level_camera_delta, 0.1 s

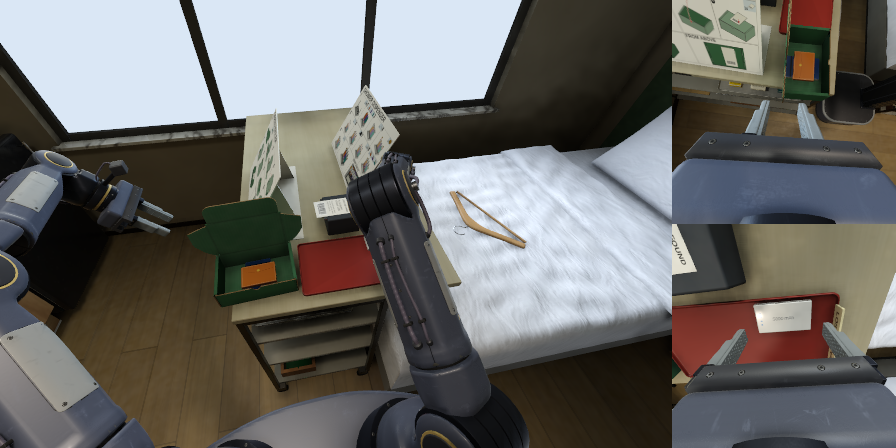R 152 643 591, 0 100 0, 98 0 19, 110. L -424 507 471, 59 79 15, 24 0 -97, 40. Base. Head -12 47. Camera 728, 0 73 68, 100 0 0

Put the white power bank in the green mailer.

R501536500500500500500 L500500500 B500500500
